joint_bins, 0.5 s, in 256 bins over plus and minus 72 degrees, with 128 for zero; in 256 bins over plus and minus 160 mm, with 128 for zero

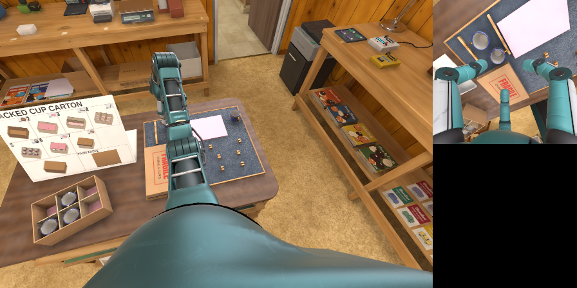R joints -2 51 72 16 -87 154, 666 40 196, 0 -5 -100, -86 -51 3, 67, tips 0 -42 153, 36 21 152, -37 21 153. Torso joints 593. Base. Camera 99 -16 756, 54 -12 -83, -23 -97 0

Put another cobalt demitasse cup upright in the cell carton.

128 128 128 128 128 128 116 128 128 128 128 128 128 128 128 128 91 128 128 128
